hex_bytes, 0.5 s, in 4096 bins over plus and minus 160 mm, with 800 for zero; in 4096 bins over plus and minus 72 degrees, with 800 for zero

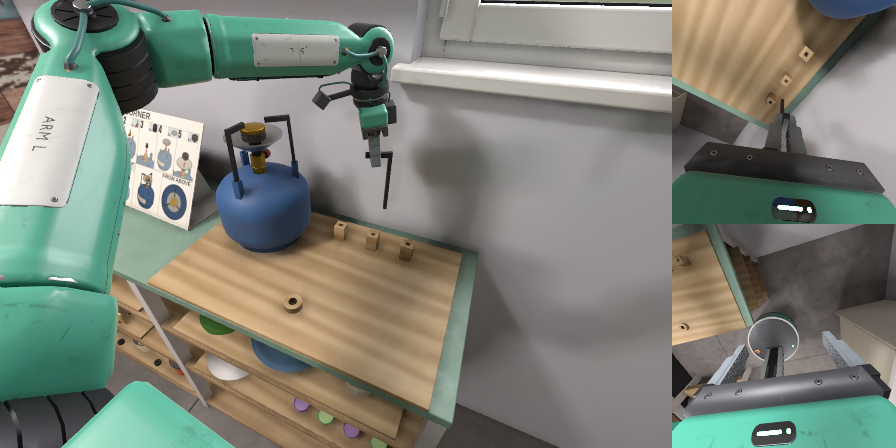R 391 134 193, 0 100 0, 88 0 -48, 110. L 82 297 598, 15 99 4, -1 -4 100, 8. Base. Head 29 38. Camera 569, 0 62 79, 100 0 0

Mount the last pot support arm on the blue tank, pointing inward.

8008008008008008000009E390B58A7B482F5B5FFF800800800800800
